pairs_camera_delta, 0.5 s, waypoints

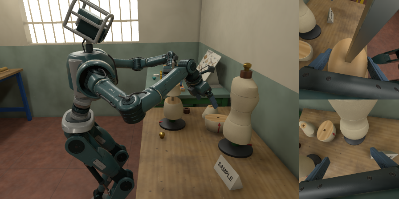R 263 8 962, 52 69 50, 41 32 -86, 110. L 137 -93 1248, -2 88 -47, -100 0 5, 92. Base. Camera 651, -2 -93 -37

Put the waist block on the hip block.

R: position x=+0 y=+1 z=+0 | L: position x=-1 y=+48 z=+18 rotation rx=-0.5 ry=-0.1 rz=+0.3 grip=-10 | base forward=+0 left=+0 turn_left=+0.0
